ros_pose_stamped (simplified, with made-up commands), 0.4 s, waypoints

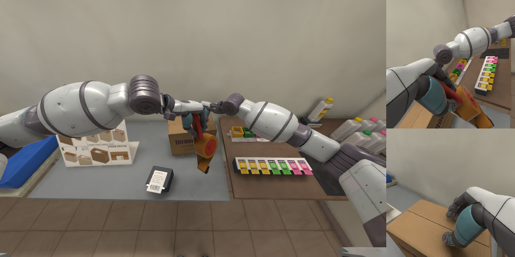R 713 -23 1013, -8 50 -87, 95 29 8, 40, tips 21 28 154, 34 88 155, 9 88 154. L 493 -20 1150, -7 -26 -96, -70 70 -14, 16, tips 20 -37 153, 33 -74 155, 9 -73 154. Base. Head 0 46. Camera 129 0 1534, 70 0 -72, 0 -100 0
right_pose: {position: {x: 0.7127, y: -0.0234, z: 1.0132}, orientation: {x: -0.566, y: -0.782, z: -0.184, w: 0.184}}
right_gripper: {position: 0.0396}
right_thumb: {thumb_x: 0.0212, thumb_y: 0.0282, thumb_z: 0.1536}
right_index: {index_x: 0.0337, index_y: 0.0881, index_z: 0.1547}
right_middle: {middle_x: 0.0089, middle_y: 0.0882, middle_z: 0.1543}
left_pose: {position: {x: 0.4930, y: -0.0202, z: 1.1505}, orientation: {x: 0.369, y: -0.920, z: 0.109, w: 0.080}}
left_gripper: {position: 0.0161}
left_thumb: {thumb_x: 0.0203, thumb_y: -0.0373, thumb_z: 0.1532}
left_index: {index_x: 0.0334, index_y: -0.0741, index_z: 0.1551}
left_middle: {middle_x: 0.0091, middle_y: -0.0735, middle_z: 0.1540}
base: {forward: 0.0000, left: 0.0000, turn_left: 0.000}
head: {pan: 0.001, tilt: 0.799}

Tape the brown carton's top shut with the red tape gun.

right_pose: {position: {x: 0.7103, y: -0.0236, z: 1.0001}, orientation: {x: -0.569, y: -0.781, z: -0.175, w: 0.190}}
right_gripper: {position: 0.0403}
right_thumb: {thumb_x: 0.0185, thumb_y: 0.0258, thumb_z: 0.1539}
right_index: {index_x: 0.0339, index_y: 0.0880, index_z: 0.1548}
right_middle: {middle_x: 0.0079, middle_y: 0.0842, middle_z: 0.1552}
left_pose: {position: {x: 0.5550, y: 0.0209, z: 1.2128}, orientation: {x: 0.259, y: -0.959, z: 0.111, w: 0.034}}
left_gripper: {position: 0.0014}
left_thumb: {thumb_x: 0.0263, thumb_y: -0.0674, thumb_z: 0.1423}
left_index: {index_x: 0.0304, index_y: -0.0554, index_z: 0.1479}
left_middle: {middle_x: 0.0081, middle_y: -0.0615, middle_z: 0.1490}
base: {forward: 0.0001, left: 0.0000, turn_left: 0.000}
head: {pan: 0.004, tilt: 0.800}
